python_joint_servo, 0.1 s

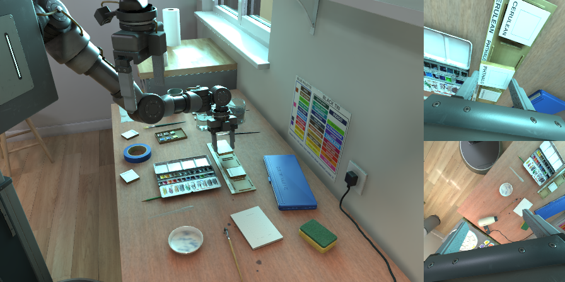R joints 138 -12 -117 89 -51 48 -164, 452 70 527, 0 0 -100, 0 100 0, 110. L joints 28 19 60 57 -26 -94 -86, 467 605 64, 15 -21 -97, 79 61 -1, 61. Torso joints 854. Base. Camera 755 -464 786, -26 81 -53, 95 30 0
right.servo_j([2.414, -0.204, -2.038, 1.553, -0.894, 0.831, -2.861])
right.gripper.move(0.110)
left.servo_j([0.494, 0.333, 1.045, 0.997, -0.455, -1.640, -1.497])
left.gripper.move(0.061)
torso.move(0.854)
base.move(0.000, 0.000, 0.000)

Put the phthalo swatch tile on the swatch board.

right.servo_j([2.414, -0.201, -2.039, 1.555, -0.894, 0.831, -2.862])
left.servo_j([0.507, 0.440, 0.984, 0.788, -0.450, -1.522, -1.553])
left.gripper.move(0.051)
